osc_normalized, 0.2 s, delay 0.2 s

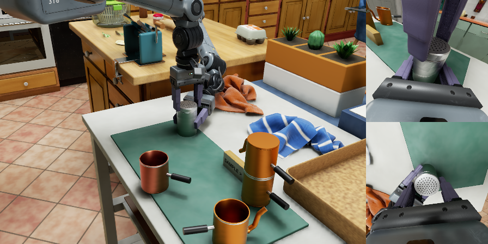R 463 90 910, 0 0 -100, -42 -91 0, 62. L 463 88 851, 17 -96 -24, -98 -17 0, 63. Base. Camera 1038 -688 1368, -53 70 -47, 79 61 0

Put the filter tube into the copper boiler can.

[0.000, 0.000, 0.000, -0.005, 0.000, -0.662, -0.11, 0.000, 0.000, 0.000, 0.000, 0.000, 0.000, -0.11, 0.000, 0.000, 0.000]
